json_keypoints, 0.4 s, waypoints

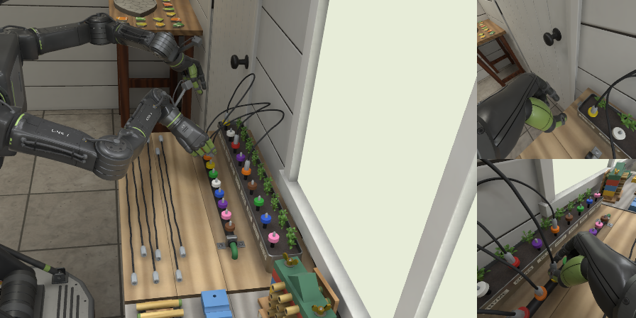R 636 -57 98, 57 26 -77, 40 -91 -1, 3, tips 15 35 124, 16 59 125, 7 45 63, -10 43 56, -22 42 50. L 643 191 185, 42 -20 -89, -41 -91 1, 15, tips 15 -26 124, 15 -68 125, 7 -43 71, -10 -42 64, -22 -40 57. Base. Camera 342 -1418 936, 23 82 -53, 97 -22 9
{"right": {"points": [566.8, -89.1, 191.3, 631.1, -47.0, 98.4, 640.3, -67.7, 98.2], "thumb": [14.9, 34.6, 123.9], "index": [15.6, 59.2, 125.4], "middle": [6.6, 45.2, 62.8], "ring": [-10.5, 42.8, 56.0], "little": [-22.1, 42.2, 50.5]}, "left": {"points": [593.4, 215.3, 291.5, 636.2, 175.5, 185.2, 650.5, 207.4, 184.8], "thumb": [15.1, -25.6, 124.2], "index": [15.3, -68.2, 125.4], "middle": [6.6, -42.9, 71.1], "ring": [-9.8, -41.6, 63.6], "little": [-21.7, -39.7, 57.4]}, "base": [0.0, 0.0, 0.000]}

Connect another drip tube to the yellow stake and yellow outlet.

{"right": {"points": [567.9, -88.6, 189.8, 631.8, -47.9, 96.2, 640.2, -66.6, 96.0], "thumb": [15.1, 41.8, 121.7], "index": [16.7, 51.7, 123.2], "middle": [6.6, 45.3, 62.7], "ring": [-10.7, 42.9, 56.0], "little": [-21.7, 42.3, 50.3]}, "left": {"points": [586.9, 220.2, 298.4, 629.1, 180.5, 191.9, 643.5, 212.5, 191.4], "thumb": [14.9, -25.5, 124.2], "index": [15.4, -67.5, 125.1], "middle": [6.6, -43.8, 74.0], "ring": [-9.8, -40.7, 64.7], "little": [-21.3, -39.4, 58.4]}, "base": [0.6, -0.5, 0.000]}
